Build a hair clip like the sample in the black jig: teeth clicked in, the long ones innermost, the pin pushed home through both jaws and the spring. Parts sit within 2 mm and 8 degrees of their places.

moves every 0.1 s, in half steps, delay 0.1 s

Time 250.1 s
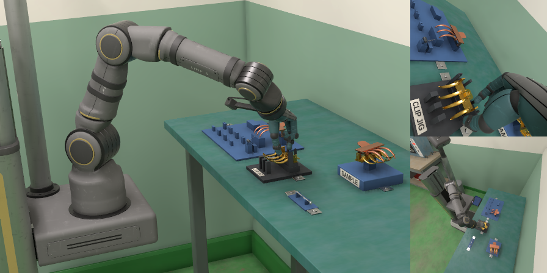C519 R540632617503600503568495573015t513520605i513559605m506537562e453569624

R500510500500500498500
R500518500
R500522500500502498500
R500522500500504500500
R498516500500508500500
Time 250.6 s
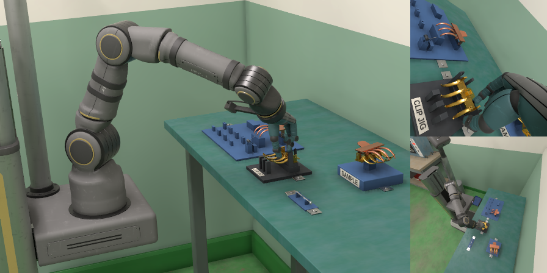C519 R540634617504600504569495573015t513520605i513559605m506537562e453569623

R498512498500512500500
R498508498500514500500
R498508498500514500500
R498508498500512502500
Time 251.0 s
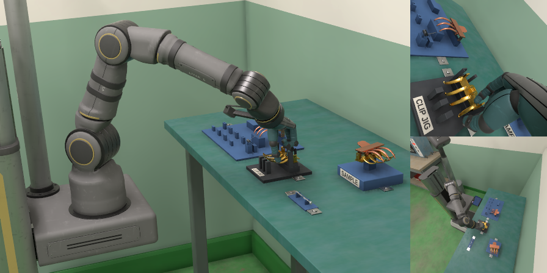C519 R540637616504600503573495569015t513520605i513559605m506537562e452568624

R499508496498508502500
R499508496497506504500i500499500
R501508496497504504500
hold
